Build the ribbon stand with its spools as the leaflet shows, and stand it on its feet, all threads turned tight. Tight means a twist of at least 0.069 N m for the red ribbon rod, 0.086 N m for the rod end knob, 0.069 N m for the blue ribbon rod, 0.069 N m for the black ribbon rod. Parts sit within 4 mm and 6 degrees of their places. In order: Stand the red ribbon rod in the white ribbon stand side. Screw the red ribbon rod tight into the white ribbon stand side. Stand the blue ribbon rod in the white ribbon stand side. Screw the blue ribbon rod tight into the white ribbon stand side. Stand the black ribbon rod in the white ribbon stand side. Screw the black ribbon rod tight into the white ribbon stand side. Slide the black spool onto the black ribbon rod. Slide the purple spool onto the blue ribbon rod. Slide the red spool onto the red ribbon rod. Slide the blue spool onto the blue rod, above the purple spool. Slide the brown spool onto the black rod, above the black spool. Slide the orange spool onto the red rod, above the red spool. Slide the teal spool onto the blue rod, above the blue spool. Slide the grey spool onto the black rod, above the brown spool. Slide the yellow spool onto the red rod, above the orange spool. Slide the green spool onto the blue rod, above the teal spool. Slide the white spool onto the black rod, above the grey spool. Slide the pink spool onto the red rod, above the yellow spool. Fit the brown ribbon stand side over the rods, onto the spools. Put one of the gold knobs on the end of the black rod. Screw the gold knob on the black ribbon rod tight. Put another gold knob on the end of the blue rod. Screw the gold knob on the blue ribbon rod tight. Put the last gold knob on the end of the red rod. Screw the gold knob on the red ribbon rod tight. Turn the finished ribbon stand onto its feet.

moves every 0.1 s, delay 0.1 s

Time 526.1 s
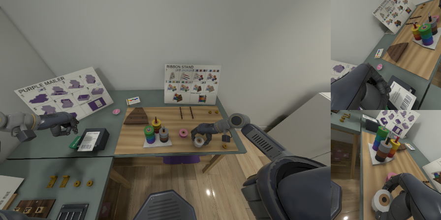C548 R550644322489598483415500553048t515515625i524578626m506578626r490540564l479539558e617598252 L401608313500600500455500411000t521456580i518452624m506456575r490460566l477462559e387604231

R453461507r500500497l501501498e498485544
R452461507l501501498e493484548
R452461507r500500497l501501498e489482551
R452461506500500501500r500500497l500500498e484480552
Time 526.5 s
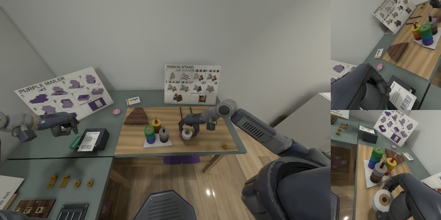C548 R529627325490598482415501552047t515515624i524577625m506577625r491540561l479540555e617591270 L401608313500600500455500411000t521456580i518452624m506456575r490460566l477462559e387604231

R453461506e479477551
R453462507r500501498l500500498e475476548
R456471506e472479542
R463482505
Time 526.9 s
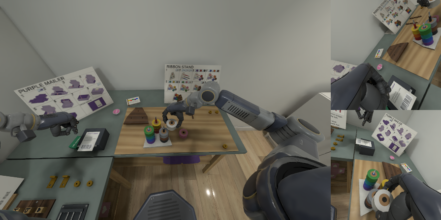C548 R508611329489598482415500552047t515515624i524577625m506577625r491540558l479540553e608580293 L401608313500600500455500411000t521456580i518452624m506456575r490460566l477462559e387604231

R479500502t500512499r499501499l500501499
R493514500
R501513499
R502504499r500501499l500501499
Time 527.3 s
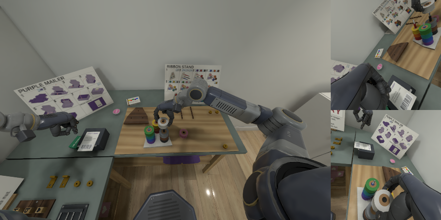C548 R500612330489598482415500552047t515515624i524577625m506577625r490541557l479541552e600578301 L401608313501600500455501411000t521456580i518452624m506456575r490460566l477462559e387604231

hold
hold
R501507499499500500500
R503514499498500501500
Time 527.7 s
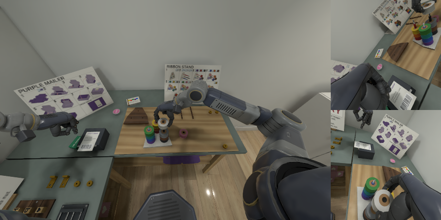C548 R500612330489598482415500552047t515515625i524577625m506577625r490542556l478542551e600579301 L401608313500600500455501411000t521456580i518452624m506456575r490460566l477462559e387604231

R503516499
R501514499
R500512499e499503499
R500509499
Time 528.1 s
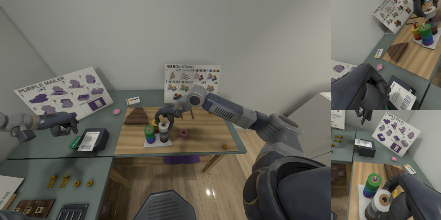C548 R500619330488597480415500552047t515515625i524577625m506577625r490542556l478542551e601583299 L401608313500600500455500411000t521456580i518452624m506456575r490460566l477462559e387604231

R501505499500500500500
hold
hold
hold
R500506499
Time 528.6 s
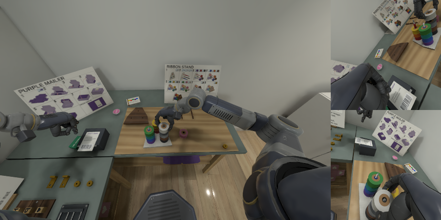C548 R500621330488597480415500552047t515515625i524577625m506577625r490542556l478542551e601584298 L401608313501600500455501411000t521456580i518452624m506456575r490460566l477462559e387604231

R500512499
R501513500
R501510500
R501505499
